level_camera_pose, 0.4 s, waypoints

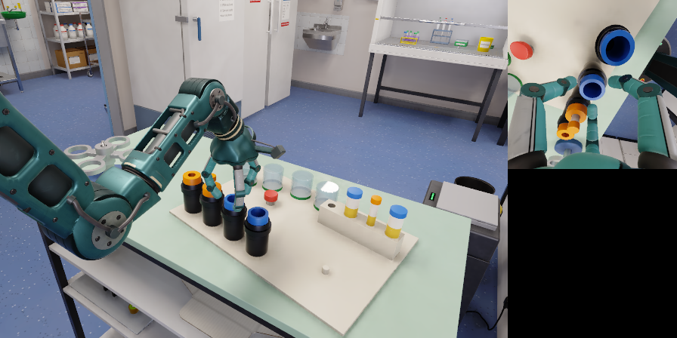R -30 411 627, 0 100 1, -72 1 -70, 56, tips 0 -36 152, 32 18 152, -31 18 152. Base. Camera 528, 2 48 88, 100 -3 0
R493603407500600501428501430056t500500500i500500500m500500500 B500500500

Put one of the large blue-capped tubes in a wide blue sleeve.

R493591407500600501428501430057m499500500
